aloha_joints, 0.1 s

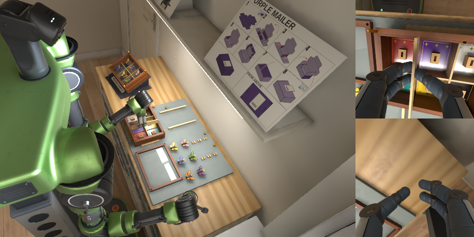R joints 17 -11 124 35 -91 125, 413 -257 909, 1 0 -100, -70 -71 -1, 14, tips 0 -16 146, 12 15 147, -12 15 147. L joints 9 -6 119 -32 -105 -110, 400 306 897, -2 -16 -99, 0 99 -16, 0, tips 0 6 145, 12 -9 146, -12 -8 146. Torso joints 669. Base. Camera 108 -543 1982, 36 56 -75, 90 -42 11
[0.154, -0.112, 2.070, -0.558, -1.839, -1.920, 0.00, 0.000, 0.006, 0.145, 0.012, -0.009, 0.146, -0.012, -0.008, 0.146, 0.300, -0.199, 2.163, 0.612, -1.585, 2.176, 0.11, 0.000, -0.016, 0.146, 0.012, 0.015, 0.147, -0.012, 0.015, 0.147, 0.669, 0.000, 0.000, 0.000]

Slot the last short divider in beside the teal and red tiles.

[0.153, -0.112, 2.057, -0.556, -1.828, -1.912, 0.00, 0.000, -0.014, 0.134, 0.012, 0.009, 0.137, -0.012, 0.010, 0.137, 0.300, -0.199, 2.162, 0.612, -1.585, 2.176, 0.11, 0.000, -0.016, 0.146, 0.012, 0.014, 0.147, -0.012, 0.014, 0.147, 0.669, 0.000, 0.000, 0.000]
